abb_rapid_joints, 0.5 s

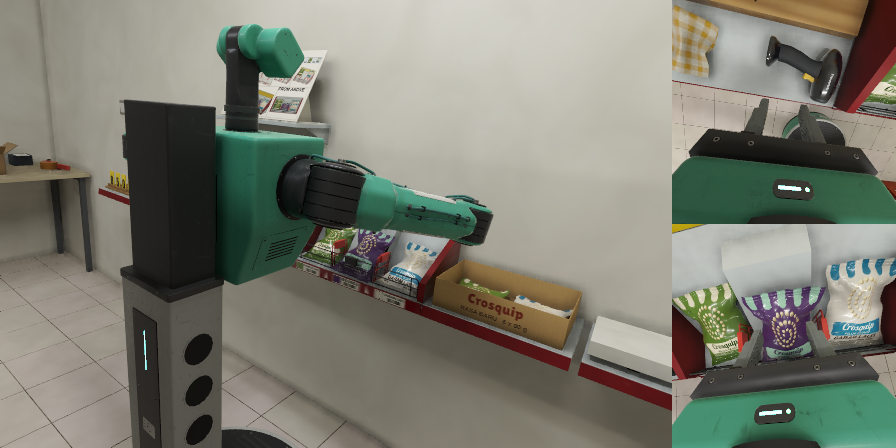R joints 77 25 -83 122 41 -99 90, 550 -30 140, 63 0 -77, 0 -100 0, 64. L joints 85 80 -85 123 79 -79 44, 501 405 129, 26 0 -97, 1 -100 0, 44. Torso joints 604. Base. Camera -554 -712 496, 78 57 -26, 60 -79 8
T_ROB_R: MoveAbsJ [76.9,24.8,-83.1,121.9,40.7,-99.2,89.9], vmax, fine, tool0;
T_ROB_R: g_MoveTo 63.7;
T_ROB_L: MoveAbsJ [84.6,80.0,-85.3,122.7,78.7,-79.0,44.1], vmax, fine, tool0;
T_ROB_L: g_MoveTo 44.5;
Set_torso [603.9];
Set_base [0.0,0.0,0.0];

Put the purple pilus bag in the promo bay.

T_ROB_R: MoveAbsJ [76.8,23.4,-77.0,104.4,61.9,-95.8,76.3], vmax, fine, tool0;
T_ROB_R: g_MoveTo 44.1;
T_ROB_L: MoveAbsJ [84.7,80.0,-85.3,122.7,78.7,-79.1,44.1], vmax, fine, tool0;
